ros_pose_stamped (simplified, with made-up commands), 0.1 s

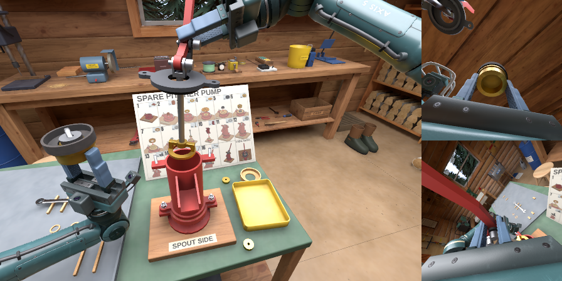R 493 -51 462, 6 94 -34, 77 -26 -59, 21. L 419 155 302, 0 0 100, 48 88 0, 58. Base. Head -11 34. Camera 117 -17 507, 81 -16 -57, -20 -98 0
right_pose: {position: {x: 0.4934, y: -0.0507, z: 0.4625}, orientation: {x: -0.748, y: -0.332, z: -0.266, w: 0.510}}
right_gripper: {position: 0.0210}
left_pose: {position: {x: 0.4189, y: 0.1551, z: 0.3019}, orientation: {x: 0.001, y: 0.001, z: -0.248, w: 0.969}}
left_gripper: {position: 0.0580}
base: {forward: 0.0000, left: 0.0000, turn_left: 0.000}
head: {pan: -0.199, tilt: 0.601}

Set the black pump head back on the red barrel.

right_pose: {position: {x: 0.4930, y: -0.0507, z: 0.4317}, orientation: {x: -0.746, y: -0.327, z: -0.263, w: 0.516}}
right_gripper: {position: 0.0000}
left_pose: {position: {x: 0.4178, y: 0.1550, z: 0.3039}, orientation: {x: 0.001, y: 0.000, z: -0.248, w: 0.969}}
left_gripper: {position: 0.0480}
base: {forward: 0.0001, left: 0.0000, turn_left: 0.000}
head: {pan: -0.198, tilt: 0.601}
